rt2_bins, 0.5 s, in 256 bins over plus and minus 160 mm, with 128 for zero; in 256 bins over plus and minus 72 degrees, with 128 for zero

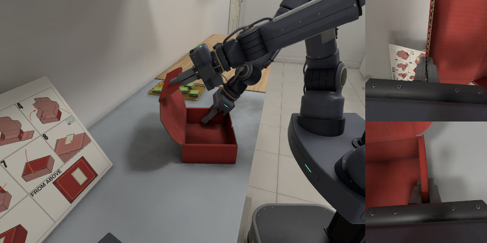R 497 -125 22, 62 -1 -79, -3 -100 -1, 10. L 592 14 223, 89 -2 -46, -46 1 -89, 2. Base. Camera 550 616 468, 4 -85 -53, -100 -3 -2

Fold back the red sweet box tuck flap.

0 128 128 128 128 128 128 236 76 129 137 128 128 128 185 128 128 128
